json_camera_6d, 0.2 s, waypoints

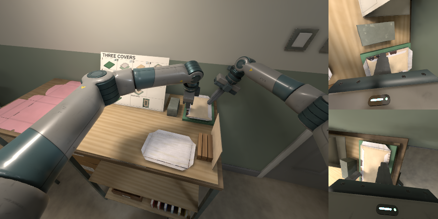R 271 -45 787, -41 62 67, 88 46 11, 0. L 134 -20 746, 9 49 87, 22 -86 46, 0. Base. Camera 535, 0 -75 -66
{"right": {"position": [0.271, -0.045, 0.787], "rotation": [0.238, -0.637, 0.733, 0.881, 0.460, 0.113], "gripper": 0.000}, "left": {"position": [0.134, -0.020, 0.746], "rotation": [-0.971, -0.154, 0.183, 0.223, -0.857, 0.464], "gripper": 0.000}, "base": [0.000, 0.000, 0.000]}

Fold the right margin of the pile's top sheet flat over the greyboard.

{"right": {"position": [0.271, -0.043, 0.789], "rotation": [0.239, -0.638, 0.732, 0.882, 0.458, 0.112], "gripper": 0.000}, "left": {"position": [0.155, -0.009, 0.673], "rotation": [-0.944, -0.052, 0.326, 0.225, -0.824, 0.521], "gripper": 0.000}, "base": [0.000, 0.000, 0.000]}
